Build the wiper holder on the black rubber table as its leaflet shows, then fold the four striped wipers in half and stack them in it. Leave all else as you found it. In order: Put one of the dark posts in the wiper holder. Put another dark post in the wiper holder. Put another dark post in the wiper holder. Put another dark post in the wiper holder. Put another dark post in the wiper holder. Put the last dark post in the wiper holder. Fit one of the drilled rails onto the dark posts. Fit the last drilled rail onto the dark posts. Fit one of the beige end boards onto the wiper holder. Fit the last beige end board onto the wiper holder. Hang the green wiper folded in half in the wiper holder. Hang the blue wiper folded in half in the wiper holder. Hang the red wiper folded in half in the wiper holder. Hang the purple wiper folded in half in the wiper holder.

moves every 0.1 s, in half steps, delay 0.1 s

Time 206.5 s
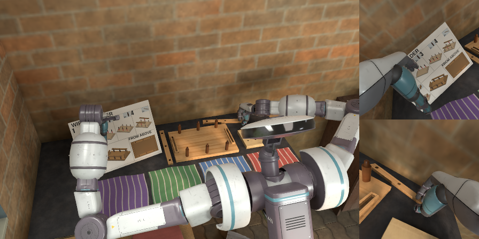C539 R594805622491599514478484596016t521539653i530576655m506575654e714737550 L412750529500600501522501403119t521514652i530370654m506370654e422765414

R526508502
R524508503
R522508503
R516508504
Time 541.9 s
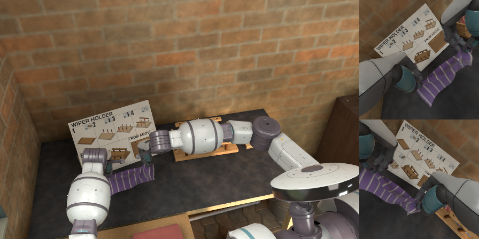C539 R464773505499600500453500588000t523549651i530570653m505567654e592725503 L421773490500600500520500402000t523446651i530430654m506433653e435740353

R560490516499506497500 L556492521500506500500
R559490514e550492525 L559492520500506500500
R561492514500504500500e553490524 L559492520498506499500e498498523
R561494514500506500500e555490523 L559492520
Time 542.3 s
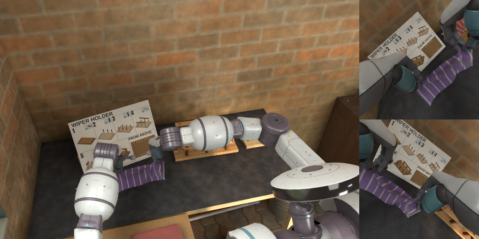C539 R476771508500600500456500590000t523549651i530570653m505567654e602725508 L432771494500600500516500401000t523446651i530430654m506433653e435741357

R560494516 L558490522501504498500
R560498516499502497500 L561498521
R559500518499502497500 L557500519500502500500
R559500518 L559500520
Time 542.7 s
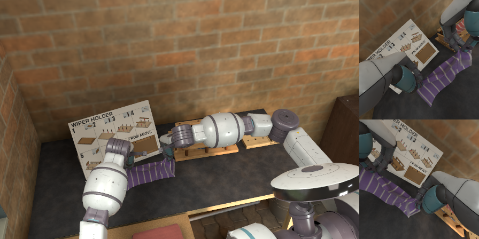C539 R488770511500600500459500591000t523549651i530570653m505567654e613724513 L445770498500600500513500401000t523446651i530430654m506433653e435740362

R559500518e556498517 L561500521500502500500
R559498518498502499500e558496515 L559498520
R560498516e561498514 L559498520500502500500
R560498516e557504513 L559498520
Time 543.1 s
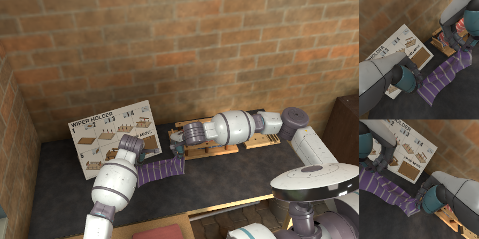C539 R500770515500600500460500592000t523549651i530570653m505567654e625724517 L456770502500600500512500401000t523446651i531430654m506433653e435741368

R559500518e558502511 L561500521500502500500e501498530
R559502518501502498500e560500510 L561502521
R559498518 L559498520500502500500
R560500516500502500500 L559500520
